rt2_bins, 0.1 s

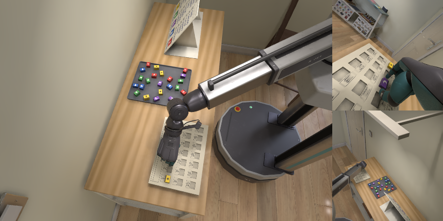R 539 545 38, 1 4 -100, -9 99 4, 15, tips 16 23 121, 16 72 123, 7 33 72, -8 28 67, -17 31 58. Base. Camera 496 779 855, 14 -47 -87, -95 -31 1

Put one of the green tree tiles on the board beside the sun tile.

0 128 128 128 128 128 128 194 128 128 129 128 128 128 128 128 129 128 128 128 128 128 130 128 128 128
